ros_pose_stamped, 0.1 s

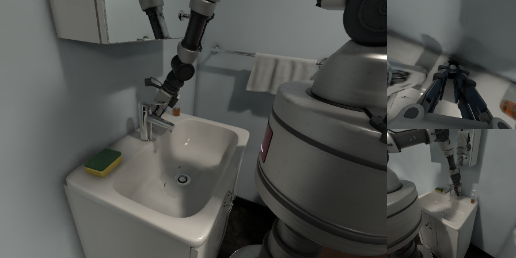R 613 -119 175, 47 7 -88, 16 -99 0, 19. Camera 172 514 549, 33 -82 -47, -91 -41 7
pose: {position: {x: 0.6135, y: -0.1194, z: 0.1751}, orientation: {x: -0.967, y: -0.077, z: -0.244, w: 0.018}}
gripper: {position: 0.0190}

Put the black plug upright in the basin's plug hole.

pose: {position: {x: 0.5765, y: -0.1330, z: 0.1902}, orientation: {x: -0.965, y: -0.077, z: -0.250, w: 0.019}}
gripper: {position: 0.0000}
